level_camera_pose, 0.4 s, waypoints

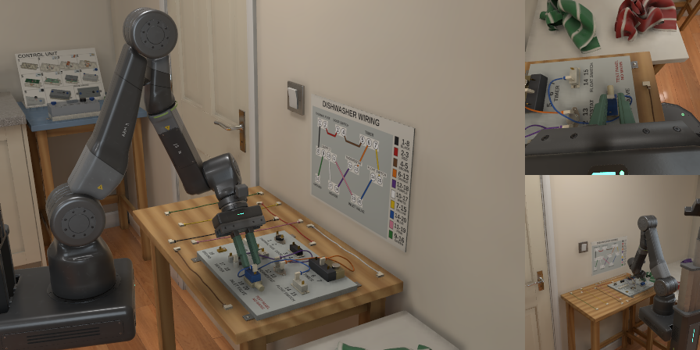R -36 650 1235, 29 78 -56, -88 -1 -47, 17. Base. Camera 723, 0 34 94, 100 1 0
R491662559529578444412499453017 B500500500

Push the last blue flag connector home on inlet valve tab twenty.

R491663559529578444412500453027
